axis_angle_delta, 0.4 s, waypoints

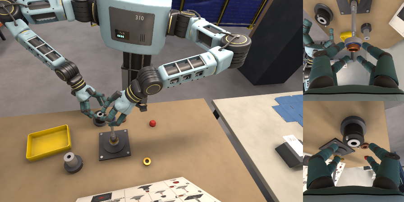R 362 -110 941, 14 53 -84, -96 26 0, 70, tips 18 -43 131, 19 43 131, -19 43 131, -19 -43 131. L 486 -10 1075, 17 -62 -76, 97 26 0, 37, tips 19 26 131, 19 -27 131, -19 -17 129, -19 16 129. Base. Camera 814 144 1544, -69 0 -73, -12 99 11

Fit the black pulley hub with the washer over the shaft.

right position: 0.0 0.0 -1.5; gripper: 7.0; thumb: 0.0 0.0 0.0; index: 0.0 0.1 0.0; middle: 0.0 -0.1 0.0; ring: 0.0 0.0 0.0
left position: 0.0 0.0 -1.7; gripper: 2.2; thumb: 0.0 -0.7 -0.2; index: 0.0 1.2 -0.2; middle: 0.0 0.1 -0.1; ring: 0.0 -0.1 -0.1
base: 0.0 0.0 0.0
